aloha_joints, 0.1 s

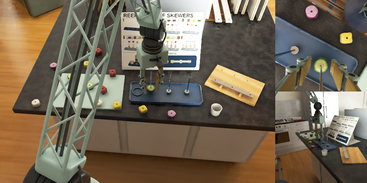R joints 21 34 119 -3 27 -40, 629 -237 61, -3 -1 -100, -38 93 0, 57. Torso joints 163. Camera -220 -251 1018, 65 6 -76, 9 -100 -1
[0.364, 0.601, 2.085, -0.053, 0.479, -0.703, 0.33, 0.163]

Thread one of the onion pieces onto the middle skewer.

[0.381, 0.557, 2.129, -0.050, 0.476, -0.677, 0.33, 0.163]
